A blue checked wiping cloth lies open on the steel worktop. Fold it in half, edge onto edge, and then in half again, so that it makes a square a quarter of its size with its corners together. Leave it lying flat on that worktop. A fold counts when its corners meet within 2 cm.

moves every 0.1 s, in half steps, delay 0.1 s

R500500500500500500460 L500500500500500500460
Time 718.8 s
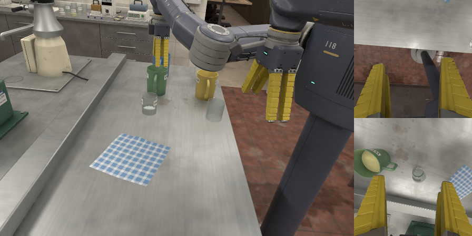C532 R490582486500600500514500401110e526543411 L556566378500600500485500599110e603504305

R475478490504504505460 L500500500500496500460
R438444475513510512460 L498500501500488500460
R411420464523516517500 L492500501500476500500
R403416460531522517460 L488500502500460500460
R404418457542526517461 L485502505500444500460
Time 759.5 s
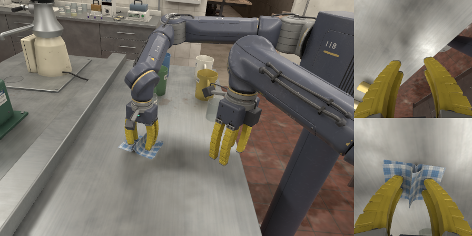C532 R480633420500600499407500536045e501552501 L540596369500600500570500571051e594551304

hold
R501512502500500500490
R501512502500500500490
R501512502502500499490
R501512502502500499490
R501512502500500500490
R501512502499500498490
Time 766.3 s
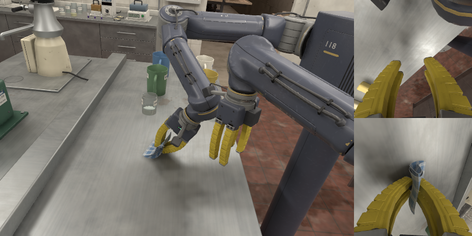C532 R498629413450585518421447531003e500543476 L540596369500600500570500571051e594551304

hold
hold
R502500499499500498515
R508498497497500491500
R513496495493500481518
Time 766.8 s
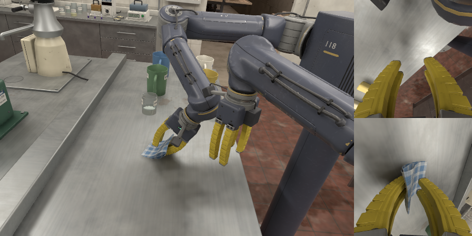C532 R498629413451585518421448531026e500543476 L540596369500600500570500571051e594551304

R519496493491500475500
R525498491490500472508
R531498487489500470500
R534498488487500469500
R536502487487500469500
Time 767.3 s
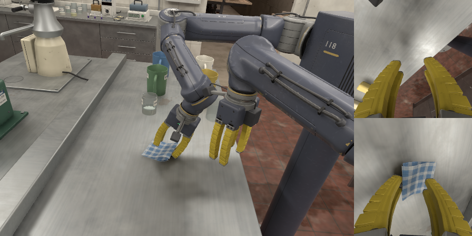C532 R504628411470595512411468534051e500546484 L540596369500600500570500571051e594551304

R534504488487500469500
R531508487487500470500
R528512488488500472500
R523516492493500481500
R517518494
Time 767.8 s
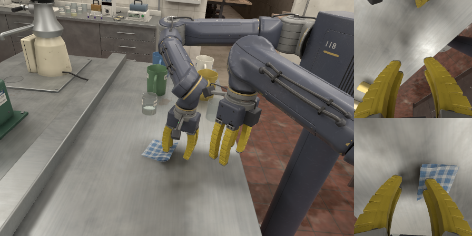C532 R512630408497600501407497536051e500554491 L540596369500600500570500571051e594551304

R509516495
R504514499
hold
hold
R501496502501498497503
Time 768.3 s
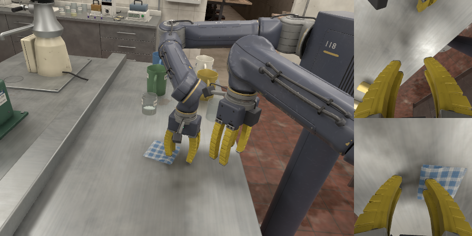C532 R514632407499600499407500536051e501557491 L540596369500600500570500571051e594551304

R501478502501498497519
R494448502
R487420505499500498535
R478406510
R469406513502500499531
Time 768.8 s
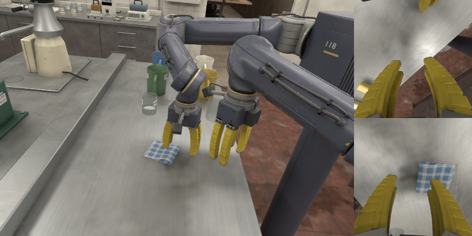C532 R513622407500600500406500535079e500550492 L540596369500600500570500571051e594551304

R462410513
R460418514
R467440514
R477464508
R489484504
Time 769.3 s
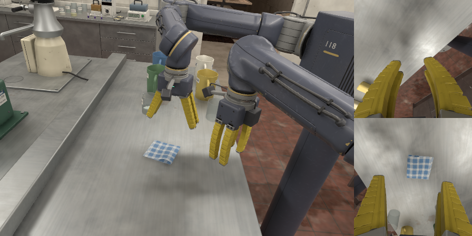C532 R505600411501600500406501535110e501537497 L540596369500600500570500571051e594551304

hold
hold
hold
hold
hold
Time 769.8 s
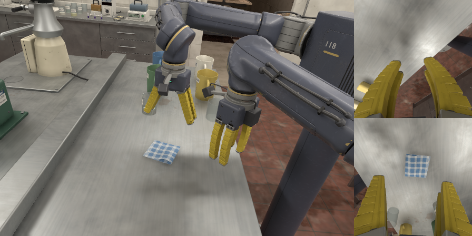C532 R503598412501600500406500535110e501535498 L540596369500600500570500571051e594551304

hold
hold
hold
hold
hold
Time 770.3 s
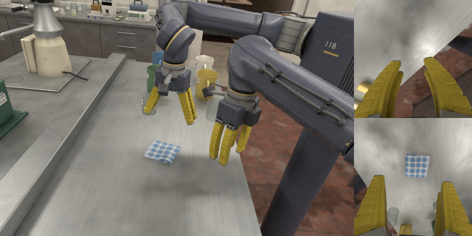C532 R503598412501600500406500535110e501535497 L540596369500600500570500571051e594551304

done
